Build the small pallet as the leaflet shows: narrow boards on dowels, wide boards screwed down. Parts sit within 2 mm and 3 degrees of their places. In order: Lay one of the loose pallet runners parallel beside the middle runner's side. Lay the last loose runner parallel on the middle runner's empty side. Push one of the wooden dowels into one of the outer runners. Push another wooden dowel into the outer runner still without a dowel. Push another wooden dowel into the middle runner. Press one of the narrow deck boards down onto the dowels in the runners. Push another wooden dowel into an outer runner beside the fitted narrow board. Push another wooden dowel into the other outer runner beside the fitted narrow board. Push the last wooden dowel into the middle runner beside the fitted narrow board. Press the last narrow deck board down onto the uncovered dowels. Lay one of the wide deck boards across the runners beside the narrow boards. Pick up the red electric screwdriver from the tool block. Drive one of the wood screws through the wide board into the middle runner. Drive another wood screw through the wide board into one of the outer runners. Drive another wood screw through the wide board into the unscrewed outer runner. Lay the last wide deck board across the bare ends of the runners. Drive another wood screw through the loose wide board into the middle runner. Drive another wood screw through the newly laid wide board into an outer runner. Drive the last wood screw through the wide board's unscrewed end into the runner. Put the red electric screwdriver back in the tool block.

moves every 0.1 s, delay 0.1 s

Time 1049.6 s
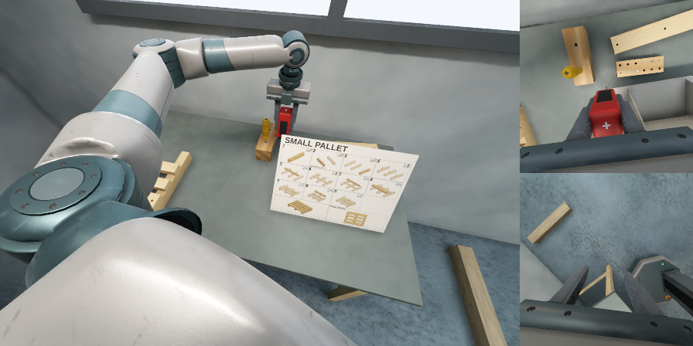C554 R661615226500600500412500452076e638549143 L522626395499600499597500476042e439561380 E537554

L554509505e557505500
L539516504
L521515502
hold
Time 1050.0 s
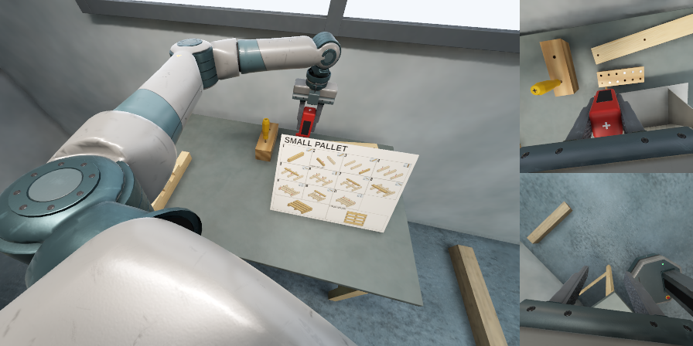C554 R661615226500600500412500452076e637549143 L541629397499600500597501476042e457561380 E537554

hold
hold
L499499500
hold
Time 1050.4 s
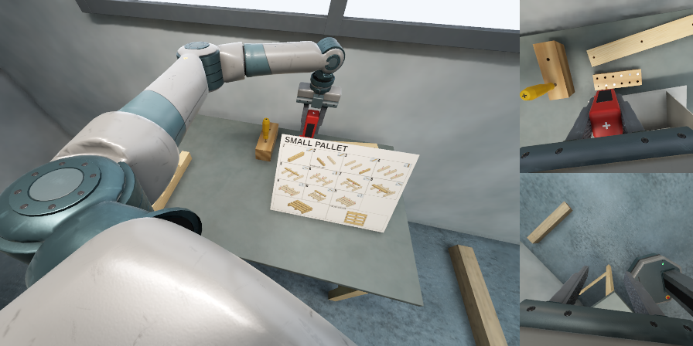C554 R661615226500600500412500452076e638549143 L544631398500600500597500476042e460563380 E537554

L499503500
L498509500
L498513499
L498513499
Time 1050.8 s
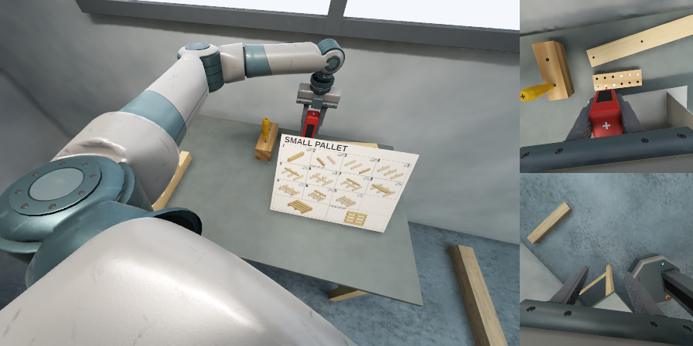C554 R661615226500600500412500452076e637549143 L544632398500600500597500476042e460563380 E537554

L499510499
L498509500
L499506500
L499506500
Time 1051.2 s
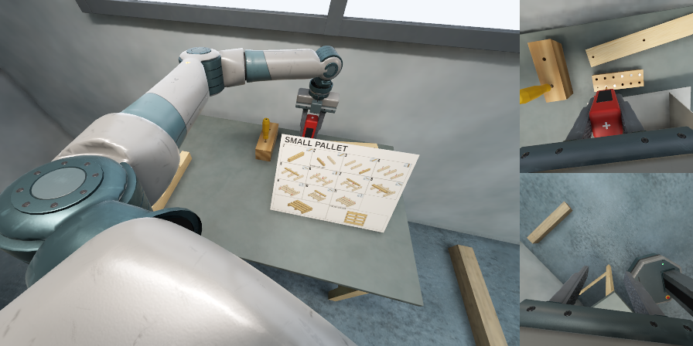C554 R661615226500600500412500452076e638549143 L544636398500600500597500476042e460565380 E537554

hold
hold
hold
hold
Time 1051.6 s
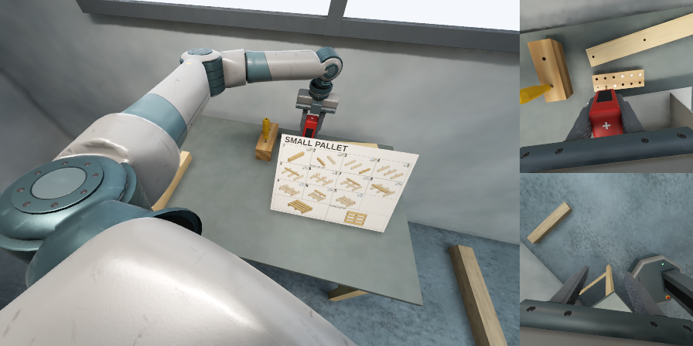C554 R661615226500600500412500452076e638549144 L544637398499600500597501476042e461566380 E537554

hold
hold
hold
L499488500
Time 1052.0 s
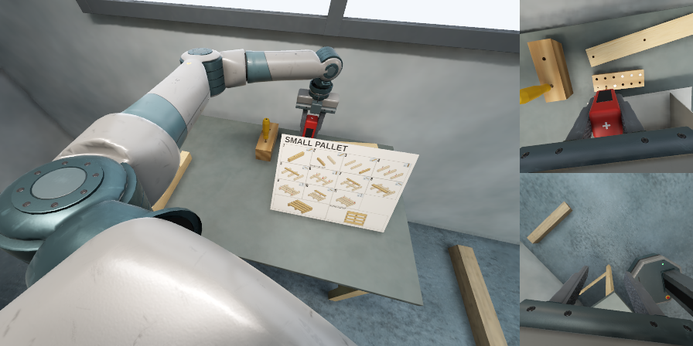C554 R661615226500600500412500452076e638549144 L544637398499600500597501476042e461566380 E537554

L499473500
L499456500
L498448499
L490450497e495474503
